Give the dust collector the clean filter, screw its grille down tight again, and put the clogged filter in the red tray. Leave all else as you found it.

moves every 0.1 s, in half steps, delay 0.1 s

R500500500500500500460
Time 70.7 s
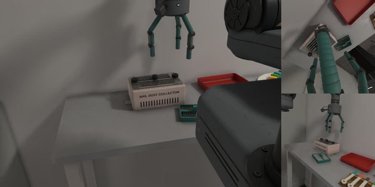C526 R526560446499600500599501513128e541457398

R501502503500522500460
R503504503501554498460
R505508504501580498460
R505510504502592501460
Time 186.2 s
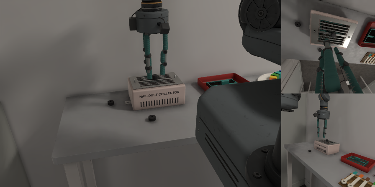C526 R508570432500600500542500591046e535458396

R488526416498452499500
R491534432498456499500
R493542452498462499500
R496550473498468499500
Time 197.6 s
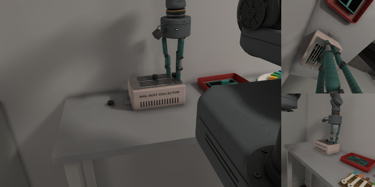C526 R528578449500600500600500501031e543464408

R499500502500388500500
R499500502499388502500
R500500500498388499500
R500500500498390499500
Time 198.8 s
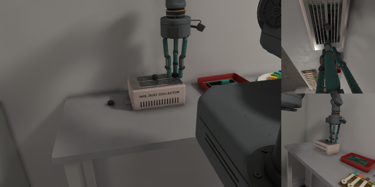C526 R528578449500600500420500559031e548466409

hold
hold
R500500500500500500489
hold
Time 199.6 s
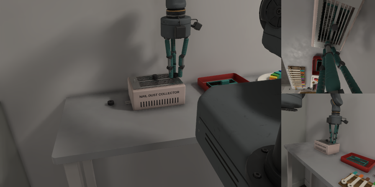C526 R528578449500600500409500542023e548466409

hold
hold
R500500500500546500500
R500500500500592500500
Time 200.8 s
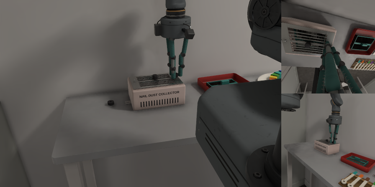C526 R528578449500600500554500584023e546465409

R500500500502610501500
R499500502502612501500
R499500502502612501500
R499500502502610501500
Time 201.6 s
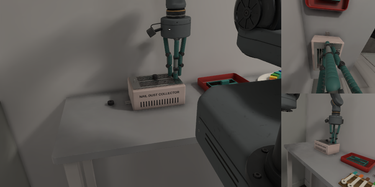C526 R528579449500600499578500438023e542465409

R500500500503610499500
R500500500503612499500
R502500501500612500500
R502500501500610500500
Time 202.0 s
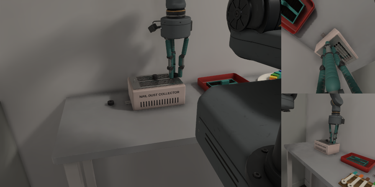C526 R528579449500600500507500400023e540465408

R502500501500610500500
R502500501500612500500
R501500498501612498500
R501500498501604498510
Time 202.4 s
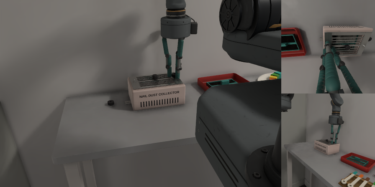C526 R528579449500600500430500428023e539465407

R501500498500564500508
R501500498500524500500
hold
R500500500501492498500
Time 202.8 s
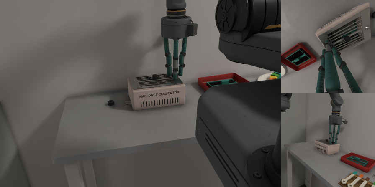C526 R528579449500600500408500461031e538466406

R500500500501452498500
R500500500500410500500
R499500502500392500500
R499500502500390500500
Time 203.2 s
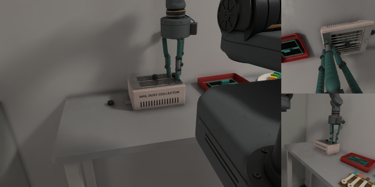C526 R528579449500600500434500425031e538465406

R500500500498388499500
R500498500498388499500
R500500500499388502500
R500500500499390502500
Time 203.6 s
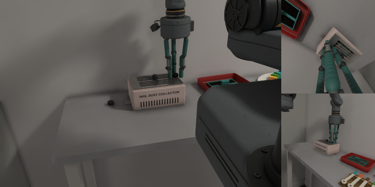C526 R528578449501600500512500401031e540465407

R500500500500390500500
R500500500500390500500
R500500500498388499500
R500500500498388499500
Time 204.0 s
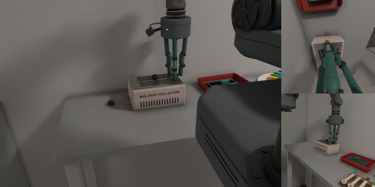C526 R528579449500600500581500442031e542464408

R500500500500390500500
R500500500500390500500
R500500500498388499500
R500500500498388499500
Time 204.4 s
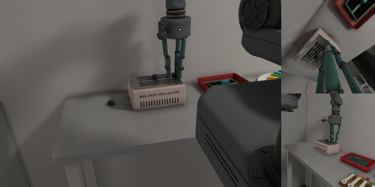C526 R528579449500600501598500521031e543464408

R499500502497390501500
R500500500499390502500
R500500500500388500500
R500500500500388500500
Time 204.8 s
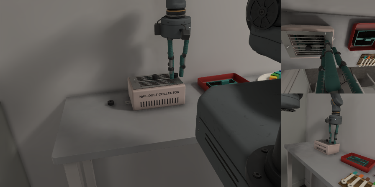C526 R528579449500600500550500587031e545465409

R500500500498390499500
R500500500498390499500
R500500500500388500500
R500500500500388500500
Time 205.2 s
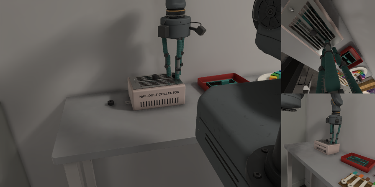C526 R528578449500600500469500595031e547466409

R500500500500390500500
R500500500500396500500
R500500500500436500500
R500500500500478500500
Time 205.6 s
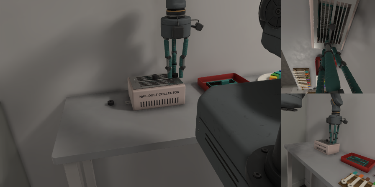C526 R528579449500600500411500546031e548466409

R500500500500496500500
R500500500500500500489
hold
hold
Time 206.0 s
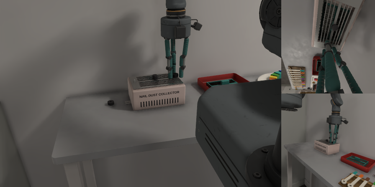C526 R528579449500600500409500543028e548466409

hold
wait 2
R500500500500500500496
hold
hold
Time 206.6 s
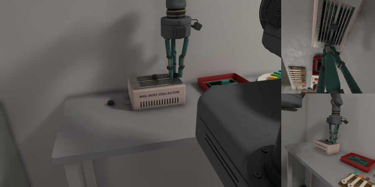C526 R528579449500600500410500543023e548466409

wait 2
R500500500500546500500
R500500500500594500500
R498500499500610500500
R498500499500610500500
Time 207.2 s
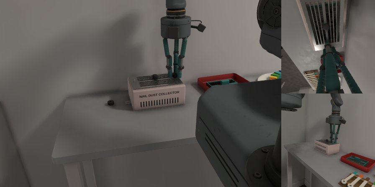C526 R528579449500600500437500578023e548466409

R500500500500610500500
R500500500502612501500
R500500500502612501500
R499500502500612500500
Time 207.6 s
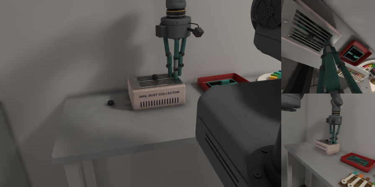C526 R528579449500600500515500599023e547466409

R499500502500610500500
R499500502502610501500
R499500502502612501500
R499500502502612501500
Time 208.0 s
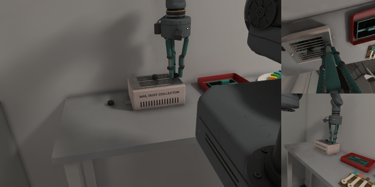C526 R528579449500600500583500555023e545465409

R499500502502610501500
R500500500502610501500
R500500500502612501500
R500500500502612501500
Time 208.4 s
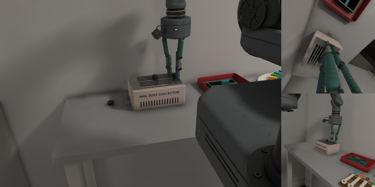C526 R528579449500600500597500475023e543465409

R500500500502610501500
R502500501500610500500
R502500501500612500500
R502500501501612498500
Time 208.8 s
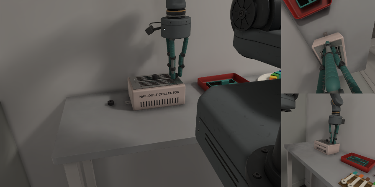C526 R528579449500600500547500412023e541465408

R502500501501612498500
R502500501500612500500
R503500499503610499500
R501500498501610498500
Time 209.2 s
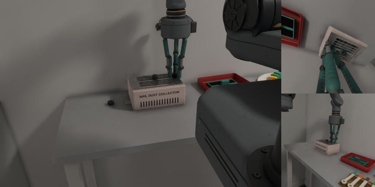C526 R528579449500600500465500406023e540465407

R501500498500612500500
R501500498500604500510
R501500498500564500508
R501500498500522500500
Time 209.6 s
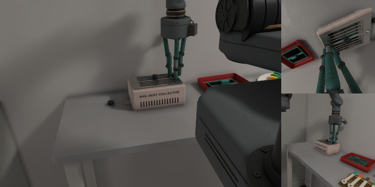C526 R528579449500600500410500457027e538466406

hold
R499500502500492500500
R500500500500454500500
R500500500500412500500
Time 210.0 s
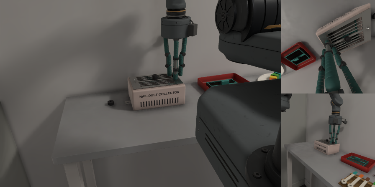C526 R528579449500600500411500455031e538466406

R500500500500392500500
R500500500500388500500
R500500500498388499500
R500500500498390499500
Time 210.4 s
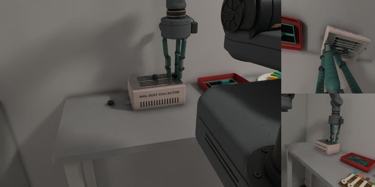C526 R528579449500600500470500405031e539465407

R499500502500390500500
R500500500500388500500
R500500500500388500500
R500500500499390502500
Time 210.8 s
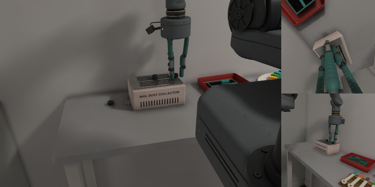C526 R528579449500600500551500414031e541465408

R500500500497390501500
R500500500498388499500
R500500500500388500500
R498500499500388500500
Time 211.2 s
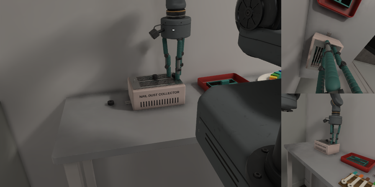C526 R528579449500600500598500480031e543465409

R500500500500390500500
R499500502498390499500
R499500502498390499500
R500500500498388499500
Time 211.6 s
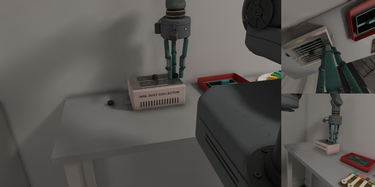C526 R528579449500600500581500559031e544465409

R501500498500388500500
R500500500499390502500
R500500500498390499500
R500502500498388499500
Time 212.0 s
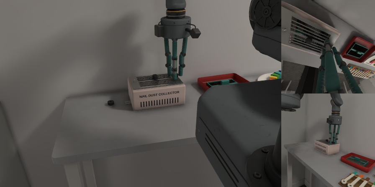C526 R528579449500600500511500599031e546465409

R500502500500388500500
R502500501500390500500
R500498500500390500500
R498500499498396499500
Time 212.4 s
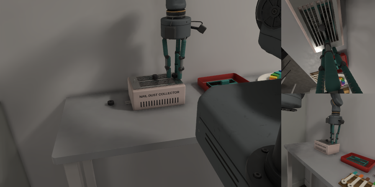C526 R528579449500600500433500574031e547466409

R500500500500434500500
R500500500500476500500
hold
R499500502500502500485
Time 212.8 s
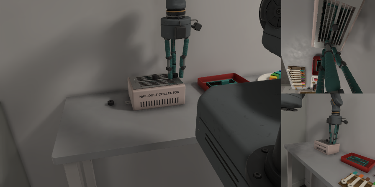C526 R528579449500600500409500542031e548467409

hold
R500500500500500500500
hold
hold
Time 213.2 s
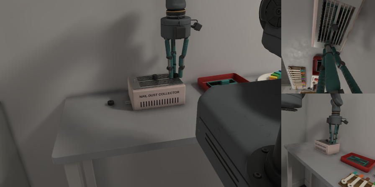C526 R528579449500600500410500543023e548467409

hold
hold
hold
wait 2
R500500500500546500500
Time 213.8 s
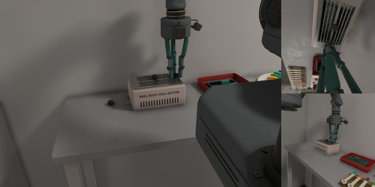C526 R528579449500600500410500543022e548467409

R500500500500594500500
R500500500502610501500
R499500502502610501500
R499500502502612501500
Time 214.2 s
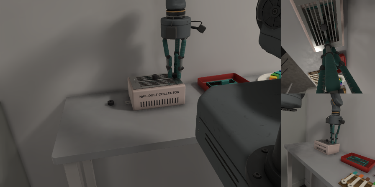C526 R528579449500600500445500583022e547466409

R499500502502612501500
R499500502502610501500
R499500502502610501500
R500500500502612501500
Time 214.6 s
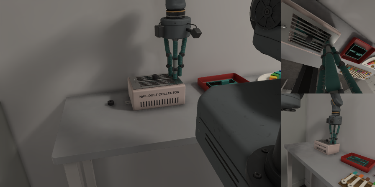C526 R528579449500600499525501597022e546466409

R500500500502612501500
R500500500502610501500
R502500501502610501500
R502500501503612499500
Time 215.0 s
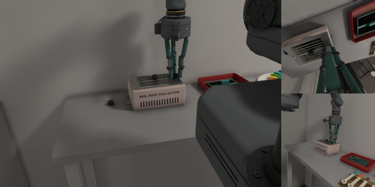C526 R528579449500600499589501546022e545465409

R502500501503612499500
R502500501503612499500
R502500501501610498500
R502500501500610500500
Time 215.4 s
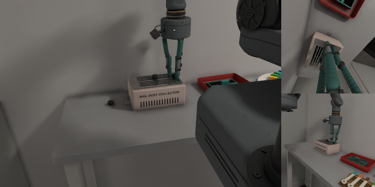C526 R528579449500600500594500465022e543465409

R502500501500610500500
R503500499501612498500
R503500499501612498500
R503500499501612498500
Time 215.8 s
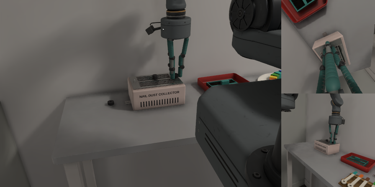C526 R528579449500600500537500407022e541465408

R503500499501610498500
R501500498501610498500
R501500498501612498500
R501500498501612498500
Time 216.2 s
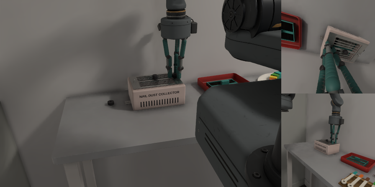C526 R528579449500600500456500410022e539465407

R501500498501604498510
R501500498501564498508
R501500498501522498500
hold
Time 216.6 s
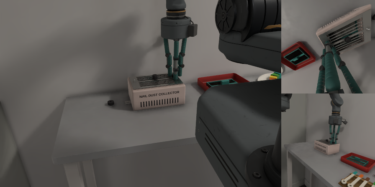C526 R528579449500600500409500459029e538466406

R499500502500494500500
R499500502500460500500
R500500500500426500500
R500500500500410500500
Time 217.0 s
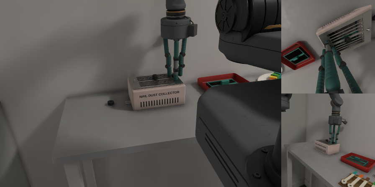C526 R528579449500600500414500450030e538466406

R500500500500408500500
R500500500500408500500
R500500500498406499500
R500500500498406499500
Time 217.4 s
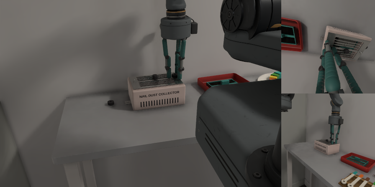C526 R528579449500600501465501406030e539465407

R500500500499408502500
R500500500499408502500
R500498500500408500500
R500500500500406500500
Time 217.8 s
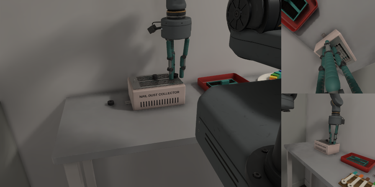C526 R528579449500600500533500406030e541465408

R500500500500414500500
R500500500500446500500
hold
hold
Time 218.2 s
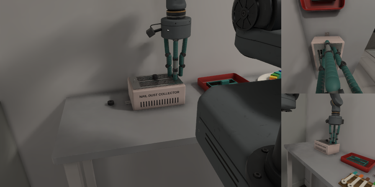C526 R528579449500600501580500440030e542465408

R500500500498500499485
hold
hold
hold
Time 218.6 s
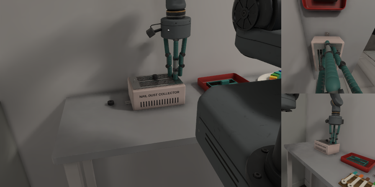C526 R528579449500600500581500441025e542465408

hold
hold
R500500500500500500491
hold
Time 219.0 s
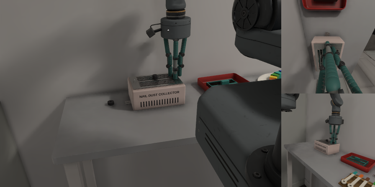C526 R528579449500600500581500441022e542465408

hold
hold
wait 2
R501500498502546501500
R501500498502590501500
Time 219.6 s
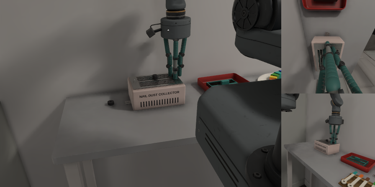C526 R528579449500600500581500441022e542465409

R500500500502604501500
R500500500500606500500
R500500500500610500500
R500500500502604501500
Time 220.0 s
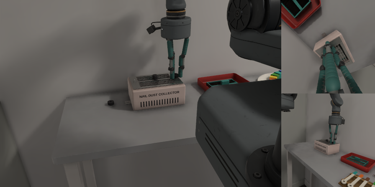C526 R528579449500600500523500403022e540465408

R500500500502566501500
R500500500500528500500
R500500500500490500500
hold
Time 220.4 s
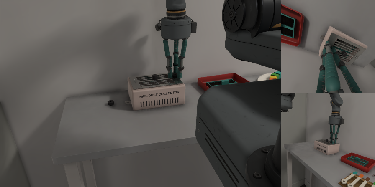C526 R528579449500600500477500403022e539465407

hold
hold
hold
R500500500500514500500
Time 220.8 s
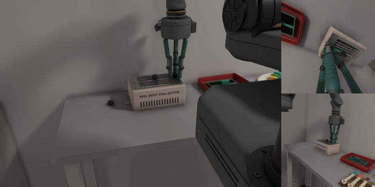C526 R528579449500600500482500402022e539465407

R500500500498528499500
R500500500498526499500
R500500500500498500500
hold
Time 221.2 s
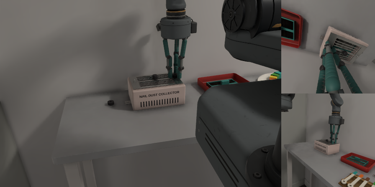C526 R528579449500600499472499404022e539465407

hold
hold
hold
R500500500500498500512
R500496500502498501524
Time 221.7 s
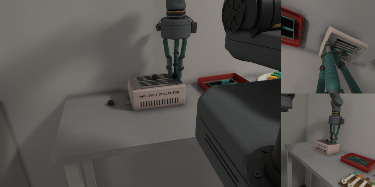C526 R528579449500600500475500403022e539465407

R500480500
R496460499501496498500
R486452499501486498500
R471454497500472500500
